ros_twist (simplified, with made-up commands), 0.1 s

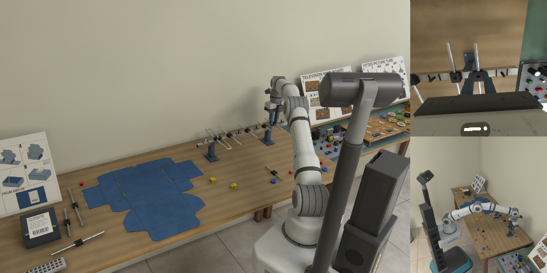R 554 -524 119, 0 1 -100, -31 -95 -1, 21. Base. Camera -329 1009 1003, 58 -65 -49, -74 -68 2

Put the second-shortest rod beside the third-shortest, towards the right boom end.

twist: {linear: {x: 0.000, y: 0.000, z: 0.000}, angular: {x: 0.00, y: 0.00, z: 0.00}}
gripper: {position: 0.010}
cmd_vel: {linear: {x: 0.000, y: 0.000}, angular: {z: 0.00}}
